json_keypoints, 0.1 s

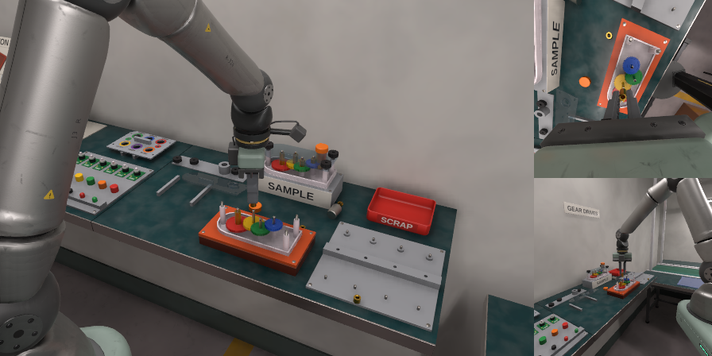R 359 -337 113, 0 0 -100, -98 17 0, 12. Base. Camera -342 -247 601, 83 -14 -54, -16 -99 0
{"arm": {"points": [358.7, -337.3, 233.1, 374.5, -339.8, 113.1, 343.0, -334.2, 113.1]}, "base": [0.0, 0.0, 0.000]}

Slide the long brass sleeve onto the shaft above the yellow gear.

{"arm": {"points": [358.5, -336.7, 231.1, 368.4, -338.2, 111.2, 348.7, -334.7, 111.1]}, "base": [0.1, 0.1, 0.000]}
